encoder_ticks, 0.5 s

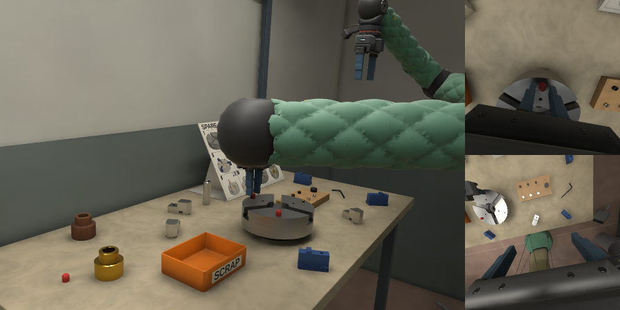R joints 98 50 -64 118 -69 115 -105, 606 -212 460, 0 0 -100, 0 -100 0, 110. L joints 88 35 -94 98 87 -85 57, 805 94 105, 0 0 -100, -10 -99 0, 26. Torso joints 682. Base. Camera 208 1048 451, 57 -80 -21, -81 -59 5
3165,2613,1319,3394,1263,3356,848,110,3048,2444,983,3160,3039,1075,2700,26,682,0,0,2048

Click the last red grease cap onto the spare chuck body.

3164,2612,1319,3395,1262,3356,849,110,3065,2513,993,3154,3057,1059,2623,28,684,0,0,2048
